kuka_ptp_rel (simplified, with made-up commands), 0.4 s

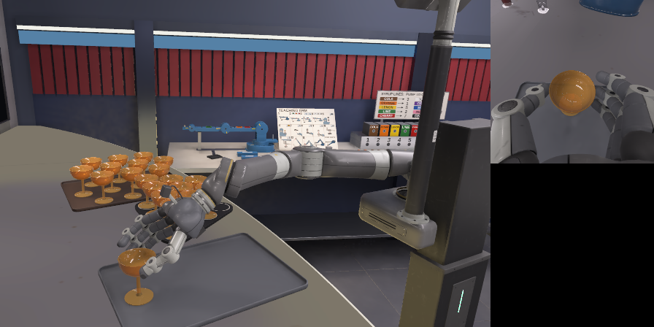R joints -61 89 97 60 73 -57 -38, 34 940 106, -5 82 -57, 100 7 0, 82, tips 0 -53 176, 30 51 178, 0 52 178, -30 51 178. Torso joints 771. Base. Camera -777 1115 575, 84 -45 -29, -46 -88 3

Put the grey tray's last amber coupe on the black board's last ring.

GRIP(62.9)
SET_thumb({thumb_x 0.0, thumb_y 17.8, thumb_z -0.9})
SET_index({index_x 0.0, index_y -11.4, index_z 0.1})
SET_middle({middle_x 0.0, middle_y -12.3, middle_z 0.1})
SET_ring({ring_x 0.0, ring_y -11.5, ring_z 0.1})
